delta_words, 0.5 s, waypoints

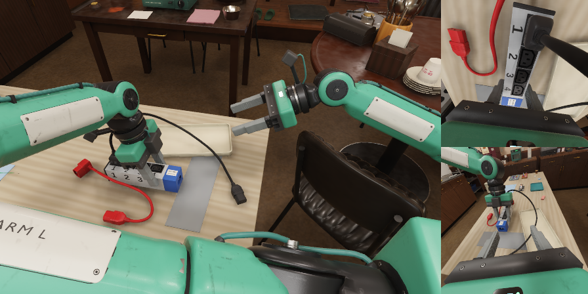R 37 394 482, -92 39 -1, -1 0 100, 69. L -153 509 419, 24 97 -5, 21 0 98, 45. Camera 552, 0 71 70, 100 0 0

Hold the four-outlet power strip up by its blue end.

R left 30 down 24 near 2 close 3 L right 55 up 60 away 45 tipaway 1 ccw 8 tipleft 5 close 10
